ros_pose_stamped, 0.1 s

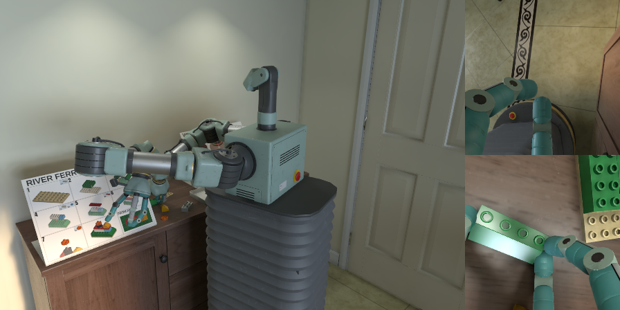R 585 0 21, 44 -26 -86, -51 -86 0, 44, tips 0 -70 146, 8 6 148, -8 6 148. L 337 351 147, -17 52 -84, 95 31 0, 56, tips 0 84 146, 12 -7 147, -9 -5 147. Base. Camera -526 1017 728, 53 -79 -32, -83 -56 1
right_pose: {position: {x: 0.5852, y: 0.0000, z: 0.0214}, orientation: {x: 0.930, y: -0.253, z: 0.257, w: 0.069}}
right_gripper: {position: 0.0442}
right_thumb: {thumb_x: 0.0000, thumb_y: -0.0704, thumb_z: 0.1460}
right_index: {index_x: 0.0084, index_y: 0.0057, index_z: 0.1477}
right_middle: {middle_x: -0.0077, middle_y: 0.0059, middle_z: 0.1479}
left_pose: {position: {x: 0.3370, y: 0.3505, z: 0.1466}, orientation: {x: -0.564, y: -0.775, z: -0.168, w: 0.229}}
left_gripper: {position: 0.0560}
left_thumb: {thumb_x: 0.0000, thumb_y: 0.0838, thumb_z: 0.1459}
left_index: {index_x: 0.0121, index_y: -0.0070, index_z: 0.1465}
left_middle: {middle_x: -0.0086, middle_y: -0.0054, middle_z: 0.1469}
base: {forward: 0.0000, left: 0.0000, turn_left: 0.000}

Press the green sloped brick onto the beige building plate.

right_pose: {position: {x: 0.5853, y: 0.0000, z: 0.0212}, orientation: {x: 0.930, y: -0.253, z: 0.257, w: 0.069}}
right_gripper: {position: 0.0264}
right_thumb: {thumb_x: 0.0000, thumb_y: -0.0454, thumb_z: 0.1470}
right_index: {index_x: -0.0126, index_y: -0.0073, index_z: 0.1327}
right_middle: {middle_x: 0.0133, middle_y: -0.0081, middle_z: 0.1319}
left_pose: {position: {x: 0.3370, y: 0.3507, z: 0.1465}, orientation: {x: -0.564, y: -0.775, z: -0.168, w: 0.230}}
left_gripper: {position: 0.0562}
left_thumb: {thumb_x: 0.0000, thumb_y: 0.0842, thumb_z: 0.1459}
left_index: {index_x: 0.0122, index_y: -0.0064, index_z: 0.1465}
left_middle: {middle_x: -0.0090, middle_y: -0.0058, middle_z: 0.1467}
base: {forward: 0.0000, left: 0.0001, turn_left: 0.000}
